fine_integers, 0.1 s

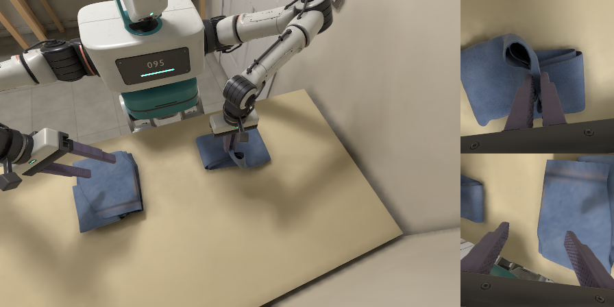R 358 -230 936, 0 50 -86, -4 -86 -50, 85. L 391 152 876, 0 -1 -100, -5 -100 1, 10. Base. Camera 704 -29 1521, -40 24 -89, 37 93 9
35830,-22971,93575,-26153,595,91,8526,39072,15176,87554,31293,-835,50,1048,0,0,0

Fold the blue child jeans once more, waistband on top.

35822,-22967,93544,-26148,596,95,8526,39062,13893,86453,31020,-827,-17,536,-10,0,1
